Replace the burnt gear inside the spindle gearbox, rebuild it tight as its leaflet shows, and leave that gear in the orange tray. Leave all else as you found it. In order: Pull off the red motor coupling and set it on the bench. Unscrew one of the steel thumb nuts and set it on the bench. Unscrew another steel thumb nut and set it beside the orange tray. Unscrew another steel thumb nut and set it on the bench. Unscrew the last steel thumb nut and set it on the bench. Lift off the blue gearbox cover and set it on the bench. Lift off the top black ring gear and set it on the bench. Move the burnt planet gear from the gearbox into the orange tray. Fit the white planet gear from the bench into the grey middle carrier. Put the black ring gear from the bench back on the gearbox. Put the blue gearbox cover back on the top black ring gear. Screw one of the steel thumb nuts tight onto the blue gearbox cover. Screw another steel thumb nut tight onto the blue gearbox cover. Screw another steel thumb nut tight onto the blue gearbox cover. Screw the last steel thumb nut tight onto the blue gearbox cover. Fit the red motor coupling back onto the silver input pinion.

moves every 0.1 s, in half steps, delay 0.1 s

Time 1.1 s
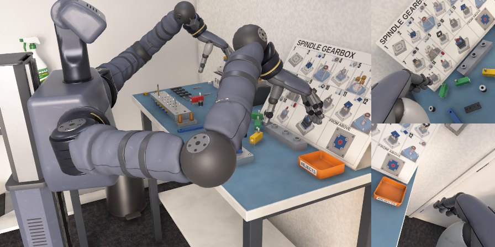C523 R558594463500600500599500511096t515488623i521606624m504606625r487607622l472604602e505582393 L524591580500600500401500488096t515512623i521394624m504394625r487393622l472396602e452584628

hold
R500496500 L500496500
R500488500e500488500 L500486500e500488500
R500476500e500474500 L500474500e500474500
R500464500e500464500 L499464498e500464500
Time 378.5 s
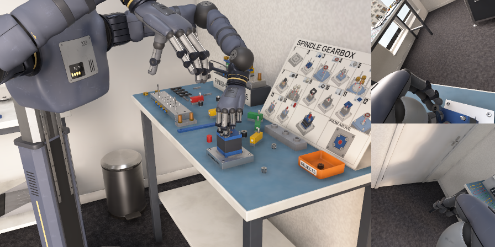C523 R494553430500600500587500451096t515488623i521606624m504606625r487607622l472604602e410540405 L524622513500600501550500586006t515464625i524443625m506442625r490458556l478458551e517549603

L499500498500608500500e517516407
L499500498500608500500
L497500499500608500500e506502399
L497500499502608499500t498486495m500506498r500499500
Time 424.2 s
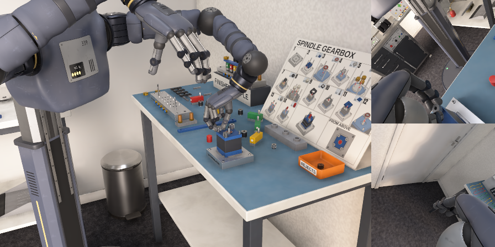C523 R494553430500600500587500451096t515488623i521606624m504606625r487607622l472604602e410540405 L520622523499600499599501490007t515464624i524442625m506442625r490458556l478458551e520552590

L500498500501608497500e500484426
L498500501501608497500
L498500501501600497500e496482458
L501498502501572497500
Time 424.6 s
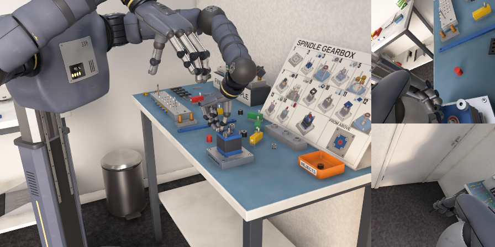C523 R494553430500600500587500451096t515488623i521606624m504606625r487607622l472604602e410540405 L520622523499600499561500421007t516465624i524442625m506443625r490458556l478458551e520549574

L501500502501544497500
L501500502501520497500
L501498502502506499500
hold
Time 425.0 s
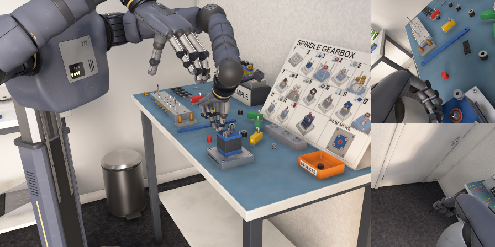C523 R494553430500600500587500451096t515488623i521606624m504606625r487607622l472604602e410540405 L520622523500600500536500407007t516465624i524442625m506443625r490458556l478458551e520548571

hold
L501498502499498498500t500493497i499504498m500503499
L501496502499494498500t500498500i500501500m500501500
L501494502500482500500t500501500i500499500m500499500
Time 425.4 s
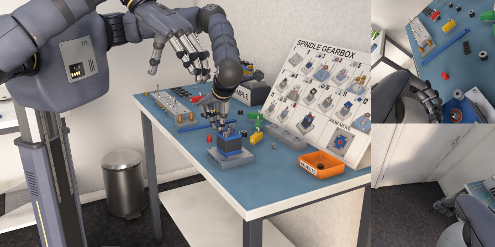C523 R494553430500600500587500451096t515488623i521606624m504606625r487607622l472604602e410540405 L520622523500600500537500407008t515465624i524442625m506442625r490458556l478458551e520547570

L501494502500464500500t501502500i500497500m500498500e501496509
L501496502500434500500t501503500i500496500m500497500
L500496500500408500500i500496500m500497500
L501498502500396500500t500502500r500500501e503510552
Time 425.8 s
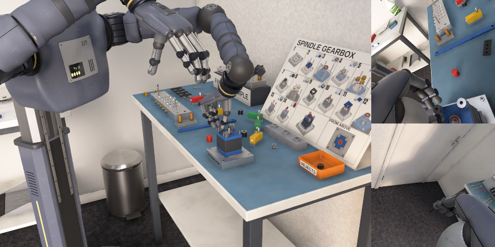C523 R494553430500600500587500451096t515488623i521606624m504606625r487607622l472604602e410540405 L520621523500600500570500428014t516468625i524439625m506439625r490458556l478458551e520548573

L501500502500392500500r500502503l500500503
L498500501498392501500r500502506l501502505e496508581
L498500501498394501500t499500500r500500504l501503504
L499500503499394498500r500500503l501502504e485494592
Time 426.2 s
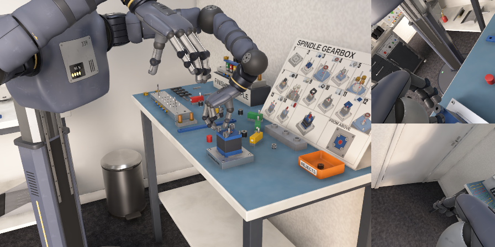C523 R494553430500600500587500451096t515488623i521606624m504606625r487607622l472604602e410540405 L520620523500600501600500502017t516469625i524437625m506438625r490460561l478459555e520550587

L498500501499394498500m500499500r500500502l500501503
L498498501497392499500r500500502l500500502
L498498501497394499500r500500502l500500502e470484583
L497500499497406499500r500500502
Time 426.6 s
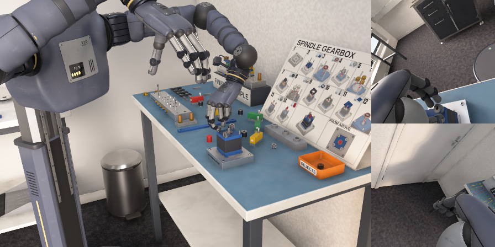C523 R494553430500600500587500451096t515488623i521606624m504606625r487607622l472604602e410540405 L520621524500600501567499574017t515469625i524437625m506437625r490459564l478461558e515549607

L497500499499418498500r500500502
L497500499500426500500e480468533
L497498499497436499500
L497498499499444498500e488484516
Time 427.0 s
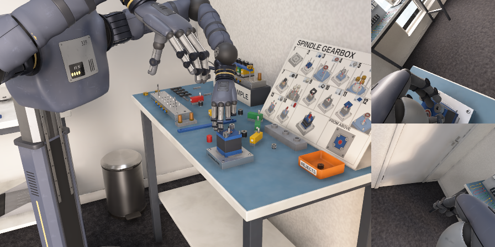C523 R494553430500600500587500451096t515488623i521606624m504606625r487607622l472604602e410540405 L520621524500600501512499599017t515469625i524437625m506437625r490459566l478461559e510543618

L496500500500446500500e493506516
L497500499501442502500e496528516
L500500500500438500500e497542511
L500500500499434498500
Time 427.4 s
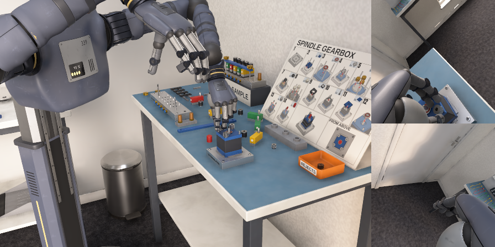C523 R494553431500600500587500451096t515488623i521606624m504606625r487607622l472604602e410540405 L519621524499600501469499595017t515469625i524437625m506437625r490459566l478461559e508544621

L502498499500430500500
L501498497500418500500
L501500497502406499500
L501500497502398499500
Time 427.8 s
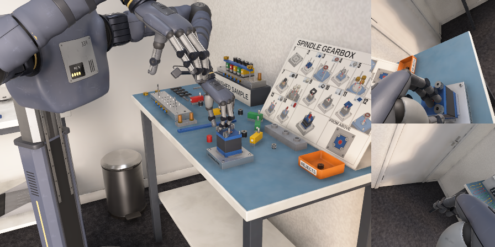C523 R494553431500600500587500451096t515488623i521606624m504606625r487607622l472604602e410540405 L519620524499600500422499562017t515469625i524437625m506437625r490459566l478461559e510550619

L501502497502394499500e541512395
L499502498502394499500
L499502498502394499500e525516395
L497504499503392501500e517494395
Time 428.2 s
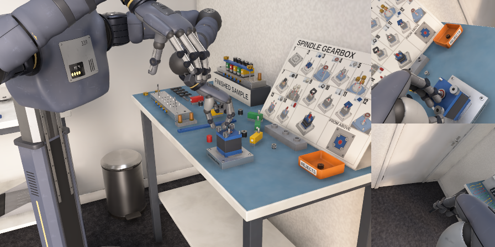C523 R494553430500600500587500451096t515488623i521606624m504606625r487607622l472604602e410540405 L520620523500600499401499488017t515469625i524437625m506437625r490459566l478461559e518554598

Re500498500 L498504501503396501500e508462398
L500502500504420500500e502458425
L500502500503448501500e499468454
L500502500501474502500
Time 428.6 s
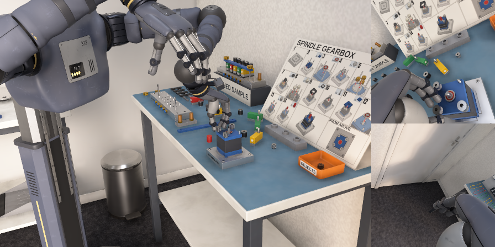C523 R494553430500600500587500451096t515488623i521606624m504606625r487607622l472604602e410540405 L520621523501600500430500428017t515469625i524437625m506437625r490459566l478461559e520549579

hold
hold
hold
Lt500496500i500504500m500503500
L500500500500504500500t500494500i500505500m500505500
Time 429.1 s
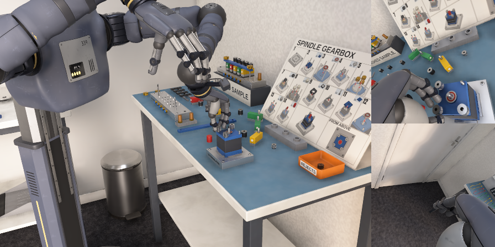C523 R494553431500600500587500451096t515488623i521606624m504606625r487607622l472604602e410540405 L520622523500600500435500424017t515469625i524437625m506437625r490459566l478461559e520547576

L498500501500514500500t500494500i499505500m500505500
L499500503500530500500t500499500i499506500m500505500
L501500502500562500500t500500499i500504500m500501500e499480533
L501500502500592500500t500493498i500502499m500502499
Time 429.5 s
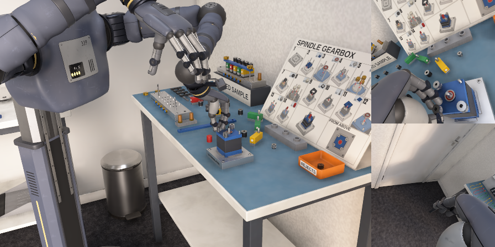C523 R494553430500600500587500451096t515488623i521606624m504606625r487607622l472604602e410540405 L520621523500600500427500432010t515466625i524442626m506442626r490459566l478461559e520547578

L498500501500604500500t501487496i499502498m500503498r500500498l501500498e492474574
L498500501498606501500t501484495i499503498m500504497r500500497
L499498503498608501500t500486496i499504498r500500497l501500497e478484608
L501498502498608501500i499505498m500505498r500500497
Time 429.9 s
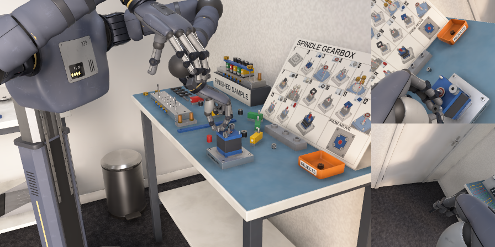C523 R494553430500600500587500451096t515488623i521606624m504606625r487607622l472604602e410540405 L519622523499600501400499500007t516465624i524443625m506442625r490459564l479461558e518542593

L503498501498606501500t499488496r500500497l501500497e465492602
L501498502497602499500r500500497
L501498502497586499500e473478546
L502500499498572501500r500499497l500500498
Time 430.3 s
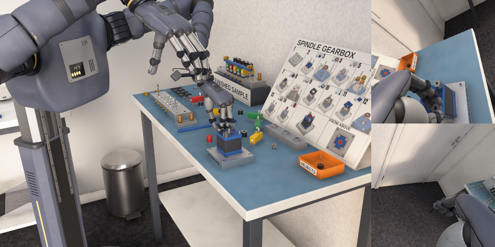C523 R494553431500600500587500451096t515488623i521606624m504606625r487607622l472604602e410540405 L519622524500600501431499573007t516464624i524442625m506441625r490460560l480461555e512539614

L500500500499566503500
L502498499498556501500e496452481
L502498499497544499500t500489497m500507497r499499498l500499499e500472484
L503498501499538498500e502504499
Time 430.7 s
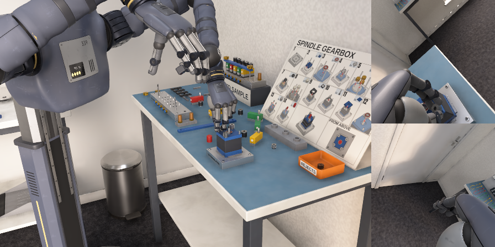C523 R494553430500600500587500451096t515488623i521606624m504606625r487607622l472604602e410540405 L519622524499600501475499597007t515464624i524443625m506441625r490459558l479461553e509530614

L503498498500538500500e504536514
L502498499500540500500r500499499l500499499
L502498499500540500500e504558519
L502500499500554500500e508570509
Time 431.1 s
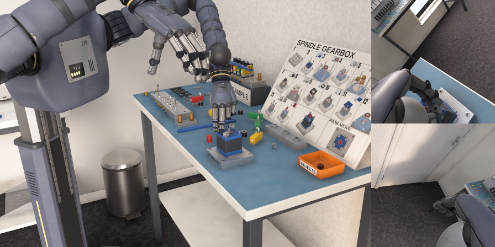C523 R494553431500600500587500451096t515488623i521606624m504606625r487607622l472604602e410540405 L520622524500600500504500600007t516464625i524443625m507442625r490458556l479459552e510535616

L503498501500574500500e515572489
L503498501500588500500
L502500499500600500500
L501500497500606500500
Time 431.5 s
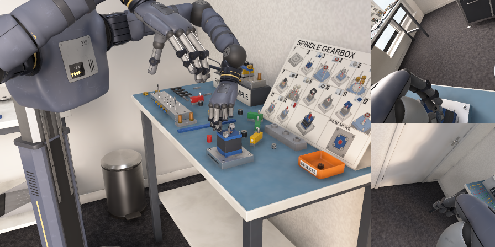C523 R494553431500600500587500451096t515488623i521606624m504606625r487607622l472604602e410540405 L520622524500600501553499585007t516464625i524443625m507442625r490457556l478459551e513549613

L499498498501608502500e529512407
L500498500501610502500
L499500498500610500500e517496402
L499498498502610499500e510484406
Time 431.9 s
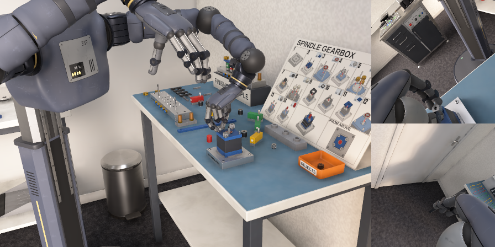C523 R494553430500600500587500451096t515488623i521606624m504606625r487607622l472604602e410540405 L520622523500600499598500519007t516464625i524443625m507442625r490457556l478459551e519552595

L498498501503610498500e505486414
L498498501503610498500e500488426
L498498501502608499500
L498498501502598499500t498488496l500499500e496486458
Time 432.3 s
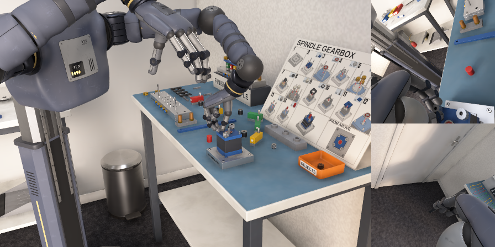C523 R494553430500600500587500451096t515488623i521606624m504606625r487607622l472604602e410540405 L520622523500600499581500441007t516464625i524443625m507442625r490457556l478459551e520549577

L499498503503570498500
L499498503503542498500
hold
hold
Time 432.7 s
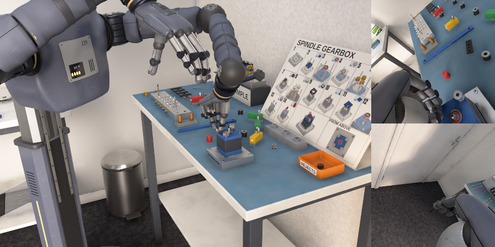C523 R494553430500600500587500451096t515488623i521606624m504606625r487607622l472604602e410540405 L520622523499600500538500408007t515464625i524443625m507442625r490457556l478458551e520547571

L501496502t499490497i499504499m499505498
L501494502502494499500t500496499i500502500m500502499
L499494503500482500500t500501500i500499500m500499500
L499494503500466500500t500502500i500498500m500498500e501496509
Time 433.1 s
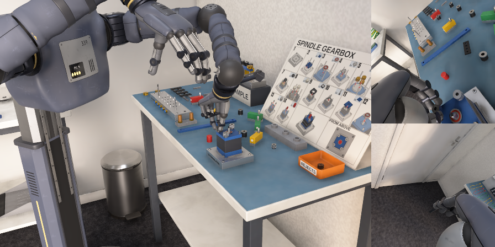C523 R494553430500600500587500451096t515488623i521606624m504606625r487607622l472604602e410540405 L520622523500600500538500408007t515465625i524443625m506441625r490457556l478458551e520547570

L501494502500434500500t500502500i500496500m500497500
L500496500499406498500t501503500i500495500m500496500
L501498502500396500500t501504500i500497500m500498500r500500501l500500501e502510555
L501500502500394500500t500502500r500500503l501502503
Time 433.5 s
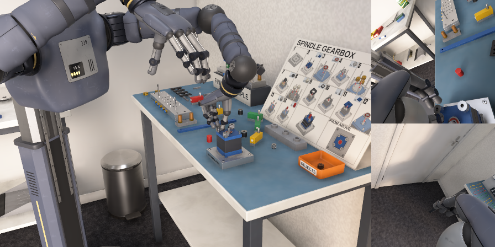C523 R494553430500600500587500451096t515488623i521606624m504606625r487607622l472604602e410540405 L520621523500600500577500436014t515468625i524439625m507438626r490457556l478458551e520549576

L501500502500392500500t500500499r500501503l501503504e497508578
L499498503500392500500r500502506l500501504
L498500504500394500500r500501504l500500503e485496592
L498500501497394499500r500500504l500500503
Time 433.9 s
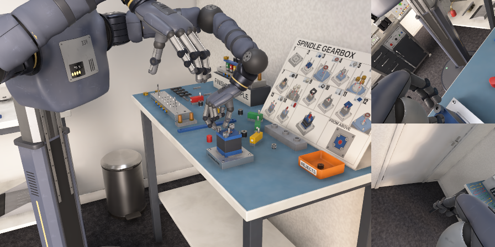C523 R494553430500600500587500451096t515488623i521606624m504606625r487607622l472604602e410540405 L520620523500600501599500512017t515469624i524438625m506437625r490459560l478460555e519550592

L500498500497392499500r500500502e470488596
L498500501499394498500r500500502
L498500501499406498500r500500502l501500501
L497498499497418499500l501500501e475474549
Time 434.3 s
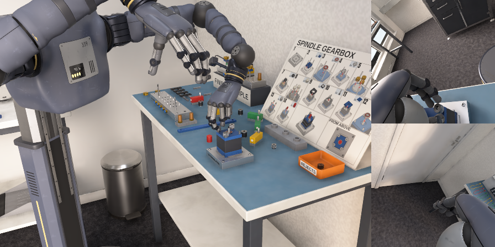C523 R494553430500600500587500451096t515488623i521606624m504606625r487607622l472604602e410541405 L520621524500600501559499581017t515469624i524438625m506437625r490459564l478460558e514548611

L497500499499426498500r500501501
L497500499499436498500l500500501
L497500499498444501500e489484513
L497498499500446500500e492506514
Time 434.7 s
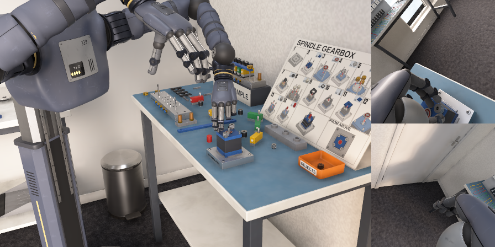C523 R494553430500600500587500451096t515488623i521606624m504606625r487607622l472604602e410540405 L520621524500600501506499600017t515469624i524438625m506437625r490460566l479461559e510541619

L498500501500444500500e494526517
L500500500500438500500e497542515
L500500500500434500500
L502500499500428500500
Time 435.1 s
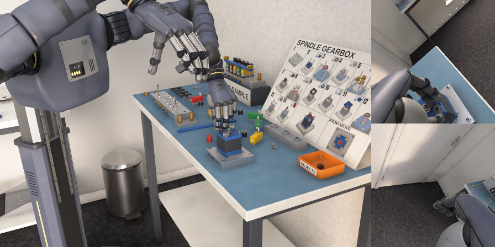C523 R494553431500600500587500451096t515488623i521606624m504606625r487607622l472604602e410540405 L519621524499600501464499593017t515469624i524438625m506437625r490460566l478461560e508546622

L501498497502418499500
L501498497502406499500
L501500497499398498500e537516413
L499500498501396497500
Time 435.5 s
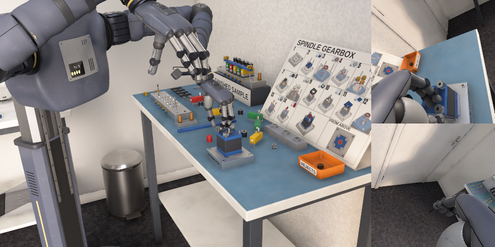C523 R494553430500600500587500451096t515488623i521606624m504606625r487607622l472604602e410540405 L520620524499600500416499555017t515469624i524438625m506437625r490460566l478461560e512551615

L500500500502394499500e532516389
L499502498503392501500e525516393
L499506498504392502500e518490392
Re500502500 L499506498504396502500e509458397
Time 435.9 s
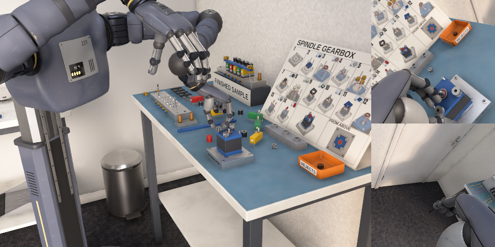C523 R494553430500600500587500451096t515488623i521606624m504606625r487607622l472604602e410540405 L520620523500600499403500477017t515469624i524438625m506437625r490460566l478461560e519555593

L500502500504420500500e502458425
L500500500503448501500e499470454
L499500503501474502500
L499500503500492500500
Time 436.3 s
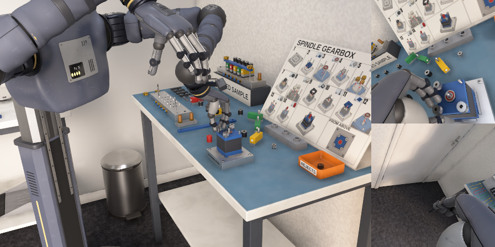C523 R494553430500600500587500451096t515488623i521606624m504606625r487607622l472604602e410540405 L520621523500600500433500426017t515469624i524438625m506437625r490460566l478461560e520548577

hold
hold
Lt500497500i500503500m500504500
L500500500500506500500t500496500i500505500m500505500
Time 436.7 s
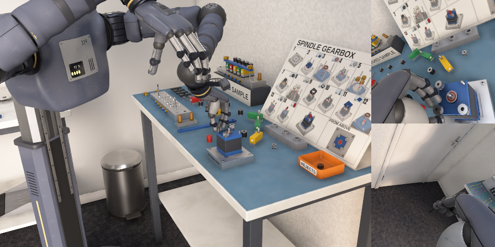C523 R494553431500600500587500451096t515488623i521606624m504606625r487607622l472604602e410540405 L520622523500600500436500423017t515469624i524438625m506437625r490460566l478461560e520548576

L500500500500516500500t500496500i500505500m500506500
L501500502500528500500t500501500i499505500m500506500
L501500502500560500500i499506500m500500499e499480533
L500500500500592500500t500495498i499502499m500502498
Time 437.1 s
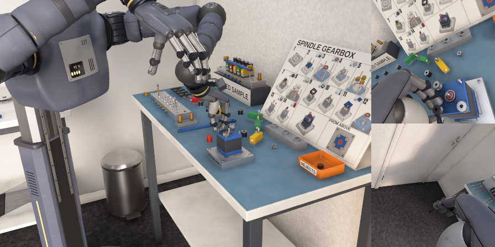C523 R494553430500600500587500451096t515488623i521606624m504606625r487607622l472604602e410540405 L520621523500600500427500432010t516468625i524443626m507442626r490460566l478461560e520547578

L498500501500606500500t500489497i499502498m500503498r500500498l501500498e492474577
L497498502500608500500t500486496i499502498m499505498r500500497
L498498501498606501500t500488497i499504499r500500497l501500497e478484601
L501498502498606501500t499490497i499505498r500500497
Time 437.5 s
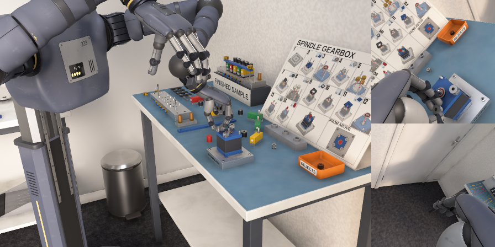C523 R494553430500600500587500451096t515488623i521606624m504606625r487607622l472604602e410540405 L520622523500600501400500501008t516465624i523443625m506443625r490460564l479460558e518542594

L501498502498606501500i499506498m500505498r500500497l500500498e465492602
L501500502498602501500r500500497l500500498
L501500502498588501500e474478550
L501498502498572501500r500499497l500499498
